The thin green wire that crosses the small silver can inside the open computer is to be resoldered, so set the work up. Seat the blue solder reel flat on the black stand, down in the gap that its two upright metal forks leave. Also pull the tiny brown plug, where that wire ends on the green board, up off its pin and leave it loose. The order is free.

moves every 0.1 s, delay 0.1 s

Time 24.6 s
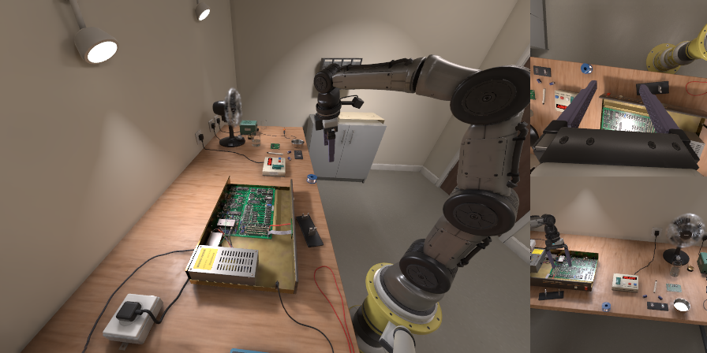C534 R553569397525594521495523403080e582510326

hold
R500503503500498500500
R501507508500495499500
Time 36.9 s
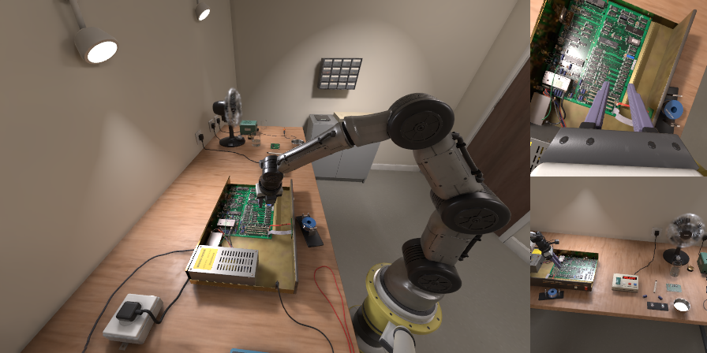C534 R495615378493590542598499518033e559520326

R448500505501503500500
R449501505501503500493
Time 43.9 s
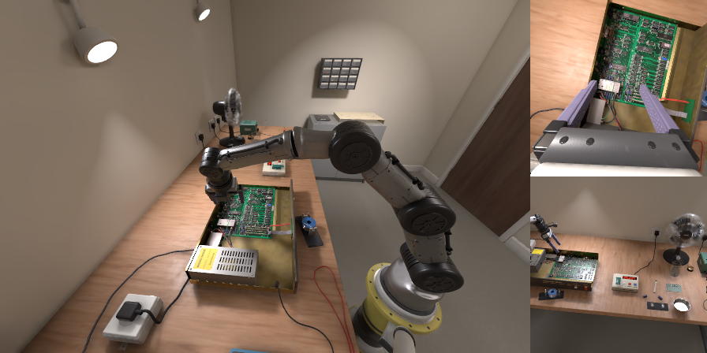C534 R465605370497589545600500507080e536531325

hold
hold
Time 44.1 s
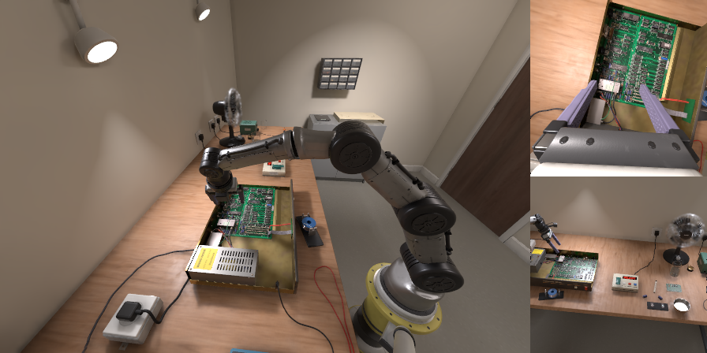C534 R465606370497589545600500507080e536531325

hold
hold
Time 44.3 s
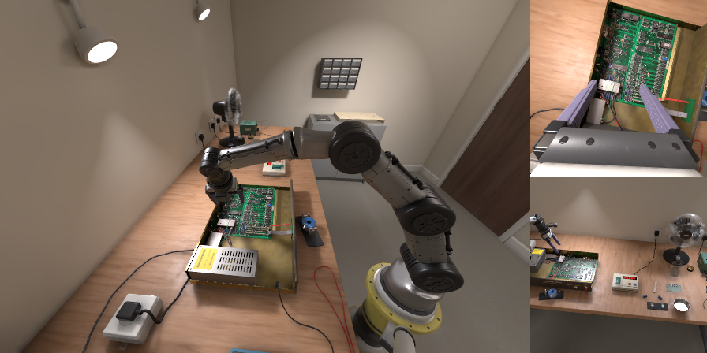C534 R465606370497589545600500507080e535531325

hold
hold
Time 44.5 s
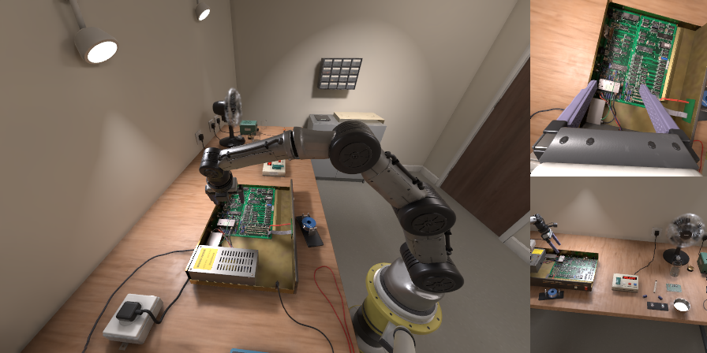C534 R465606370497589545600500507080e535531325

hold
hold
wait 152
done
